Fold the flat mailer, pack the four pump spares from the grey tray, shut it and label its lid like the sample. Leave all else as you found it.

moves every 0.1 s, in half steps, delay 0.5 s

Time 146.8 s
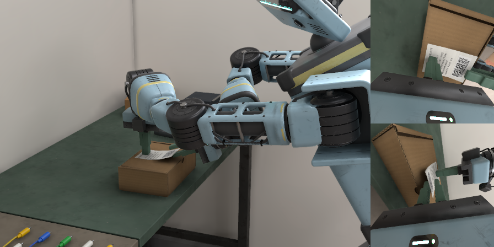C518 R489648647411537526465407513013e547600704 L471653657503599510594500466000e502607581

R536476515495498491500
R534464553489498478500
R530460589483496463540e581440614 L500510500
R518458611479494456540e609430625 L502496499
R506460615478494454540e617436610 L508482498
R499462613478494454500 L530478489
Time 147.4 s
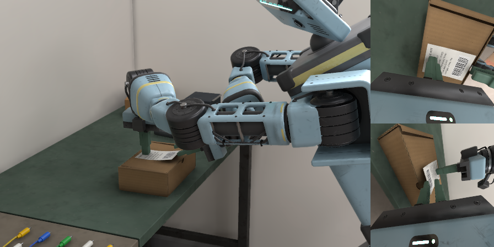C518 R493646647412539525463408513013e548600705 L471653657503599510594500466000e502607581

R498460607477496457500 L548490480500502500500
R496462595481496462500 L541514484
R498472578485496469500 L522532491e497518482
R496486545491496482500 L510526497
R500496515 L504508499
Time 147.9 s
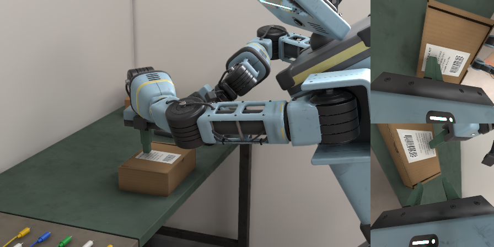C518 R499637670427567515437426523048e570586731 L472651657504599510594500466000e502607581

R500502500499500498500 L506494498
L513478496
L532476489
L549490482
L539516484
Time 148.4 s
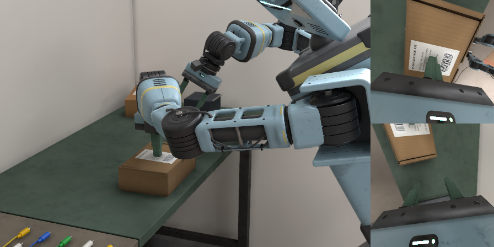C518 R498628692450587499417453530060e586580740 L480653653503599510594501465000e500610574

R500500500 L521532492
L508528498
hold
hold
hold
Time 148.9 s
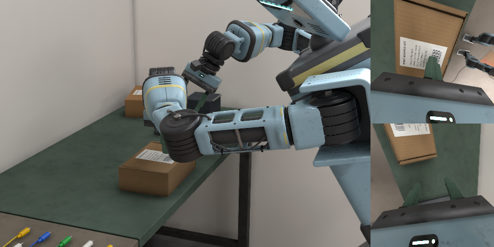C518 R498628692450587500417453530060e586580740 L488650651503599510594500465000e499611571

L495466489499500498540
L488428472502500499540
L474420445507500502540e481462447
L464444421509500502540e482476422
L455458409509500502528e488488408
L454462407509500502500e494492408
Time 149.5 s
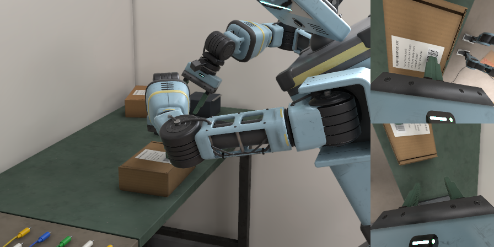C518 R498628692450587500417453530060e586580740 L489653650503599510594501465000e499614569

L457464410507500502500e500490413
L461466416507500502500
L464468425507500502500
L470474440505500503500
L484486465502500501500
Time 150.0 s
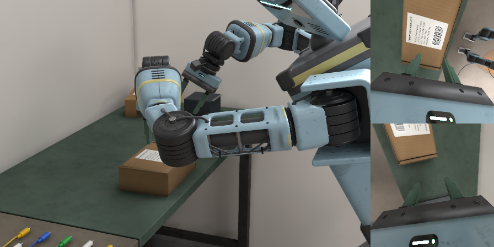C518 R498628692450587500417453530060e586580740 L481638634502599515594504465060e495607553

L494496487
hold
hold
hold
hold
